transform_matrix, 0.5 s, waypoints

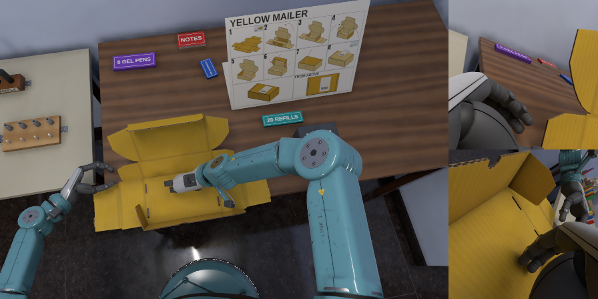R 446 -25 799, 24 2 -97, 0 100 2, 64, tips 15 7 125, 21 85 126, 4 86 125. L 505 202 814, 5 -93 -37, -100 -5 0, 28, tips 15 -25 124, 21 -68 125, 4 -69 125. Base. Camera 209 -88 1736, 33 -7 -94, -17 -99 1
right matrix: -0.970 -0.004 0.242 0.446 0.000 1.000 0.020 -0.025 -0.242 0.019 -0.970 0.799; gripper: 0.064; thumb: 0.015 0.007 0.125; index: 0.021 0.085 0.126; middle: 0.004 0.086 0.125
left matrix: 0.022 -0.999 0.046 0.505 -0.369 -0.051 -0.928 0.202 0.929 0.004 -0.369 0.814; gripper: 0.028; thumb: 0.015 -0.025 0.124; index: 0.021 -0.068 0.125; middle: 0.004 -0.069 0.125
base: 0.000 0.000 0.000

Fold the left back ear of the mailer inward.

right matrix: -0.971 -0.001 0.240 0.446 0.003 1.000 0.015 -0.030 -0.240 0.015 -0.971 0.786; gripper: 0.049; thumb: 0.020 0.009 0.125; index: 0.022 0.079 0.125
left matrix: 0.026 -0.998 0.055 0.569 -0.377 -0.060 -0.924 0.194 0.926 0.003 -0.378 0.810; thumb: 0.016 -0.025 0.124; middle: 0.004 -0.069 0.126
